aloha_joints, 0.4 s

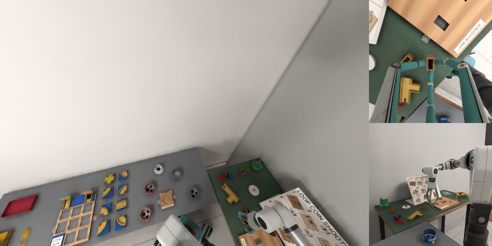R joints 82 71 -93 130 -101 82 90, 335 -235 57, 0 0 -100, -87 50 0, 20, tips 0 -17 199, 15 9 199, -14 8 199. Torso joints 344. Base. Head 40 50. Camera 72 40 1066, 49 41 -76, 64 -77 -1
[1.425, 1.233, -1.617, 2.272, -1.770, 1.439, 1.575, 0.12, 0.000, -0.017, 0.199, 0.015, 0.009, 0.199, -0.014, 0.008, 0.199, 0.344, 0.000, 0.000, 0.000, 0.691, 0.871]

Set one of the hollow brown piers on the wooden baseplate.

[1.433, 1.360, -1.630, 2.292, -1.766, 1.422, 1.128, 0.03, 0.000, -0.008, 0.196, 0.004, 0.002, 0.196, -0.004, 0.002, 0.195, 0.345, 0.000, 0.000, 0.000, 0.691, 0.871]
